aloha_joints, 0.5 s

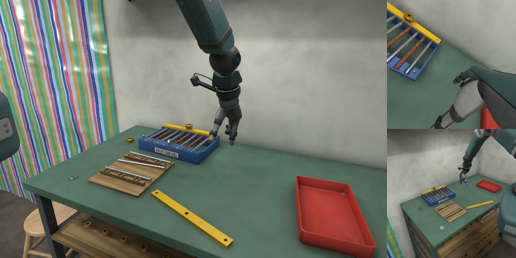R joints 39 58 82 25 -2, 530 -359 112, -30 22 -93, 74 -56 -38, 72, tips 15 -12 123, 15 105 123, 6 44 74. Torso joints 765. Base. Camera -112 -331 393, 93 8 -36, 9 -100 0
[0.676, 1.014, 1.432, 0.434, -0.029, 0.75, 0.015, -0.012, 0.123, 0.015, 0.105, 0.123, 0.006, 0.044, 0.074, 0.765, 0.000, 0.000, 0.000]

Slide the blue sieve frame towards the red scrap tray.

[0.503, 1.060, 1.373, 0.410, -0.028, 0.75, 0.015, -0.011, 0.124, 0.015, 0.106, 0.124, 0.006, 0.044, 0.074, 0.765, 0.000, 0.000, 0.000]
